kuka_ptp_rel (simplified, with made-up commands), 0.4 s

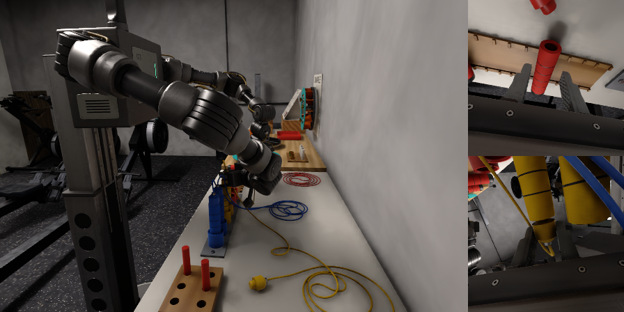R joints 69 24 -114 79 -21 62 -147, 390 -29 165, -63 76 -18, -77 -64 -1, 29. L joints 80 31 -117 81 -71 10 -45, 455 312 71, -34 3 -94, -9 -100 0, 42. Torso joints 836. Base. Camera 473 -924 474, -6 96 -26, 100 5 -2

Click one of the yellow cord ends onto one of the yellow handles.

R: PTP_REL {A1 -0.86, A2 -0.97, A3 -0.81, A4 -2.18, A5 0.43, A6 0.92, A7 -0.81}
R: GRIP(0.2)
L: PTP_REL {A1 0.02, A2 -0.09, A3 -0.03, A4 -0.24, A5 -0.04, A6 0.15, A7 -0.15}
